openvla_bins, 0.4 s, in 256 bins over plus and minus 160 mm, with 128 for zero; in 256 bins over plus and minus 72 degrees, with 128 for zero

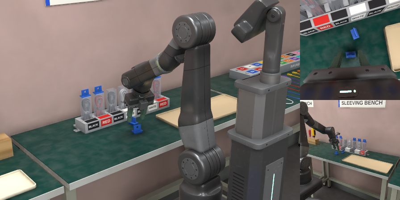R -57 71 1728, -16 77 61, 88 -18 45, 49. Base. Camera 739, -1 -94 -35

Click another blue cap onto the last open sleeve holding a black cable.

129 152 137 127 127 127 113 128 128 128
